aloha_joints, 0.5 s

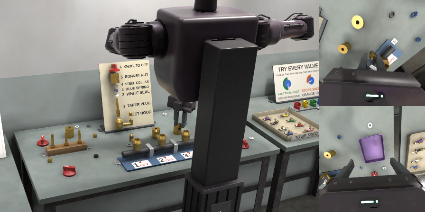R joints 85 78 -102 108 -75 -6 -55, 395 -386 174, 0 0 -100, -10 -100 0, 110. L joints 75 -7 -108 86 -73 -13 128, 322 -106 98, 0 0 -100, -83 -56 0, 23. Torso joints 846. Base. Camera -1121 741 896, 82 -42 -40, -43 -90 6
[1.315, -0.130, -1.881, 1.500, -1.279, -0.234, 2.227, 0.21, 1.486, 1.364, -1.772, 1.892, -1.306, -0.109, -0.958, 1.00, 0.846, 0.000, 0.000, 0.000]

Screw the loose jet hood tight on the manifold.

[1.329, -0.125, -1.895, 1.515, -1.259, -0.226, 2.124, 0.09, 1.486, 1.364, -1.772, 1.892, -1.306, -0.109, -0.957, 1.00, 0.846, 0.000, 0.000, 0.000]
